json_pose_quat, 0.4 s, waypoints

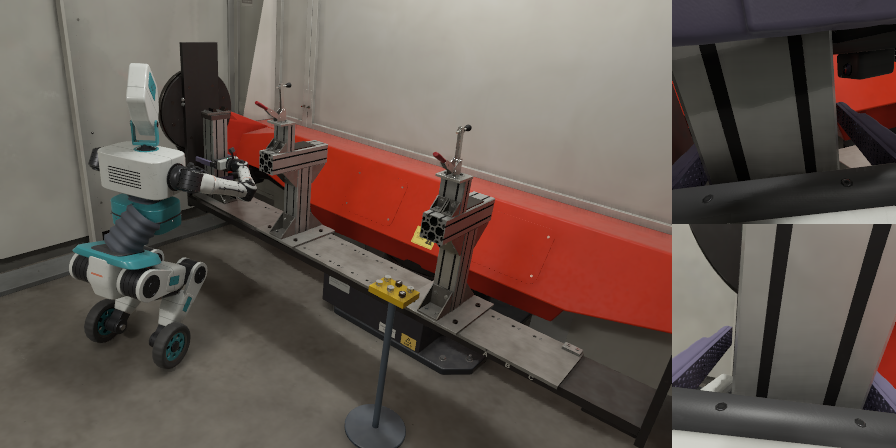R 628 99 227, 22 98 1, 98 -22 1, 128. L 664 17 134, 86 -51 2, -51 -86 -1, 128. Base. Camera -1537 -1502 1043, 85 33 -41, 39 -92 7
{"right": {"position": [0.628, 0.099, 0.227], "rotation": [0.443, -0.547, -0.442, -0.556], "gripper": 0.128}, "left": {"position": [0.664, 0.017, 0.134], "rotation": [0.188, 0.673, -0.187, 0.690], "gripper": 0.128}, "base": [0.000, 0.000, 0.000]}

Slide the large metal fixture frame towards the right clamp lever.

{"right": {"position": [0.629, 0.099, 0.221], "rotation": [0.445, -0.548, -0.445, -0.551]}, "left": {"position": [0.669, 0.015, 0.127], "rotation": [0.191, 0.673, -0.190, 0.689]}}
